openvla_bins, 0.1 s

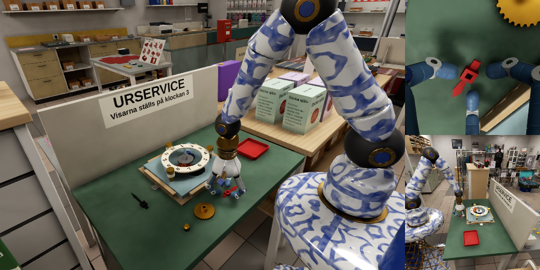R 80 190 760, 4 87 48, -70 -32 64, 38, tips 0 -28 132, 23 13 132, -23 13 132. Base. Camera 549, -2 -87 -49

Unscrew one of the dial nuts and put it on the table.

128 121 125 128 130 129 73 128 128 129 128 128 128 128 128 128 128 128 128
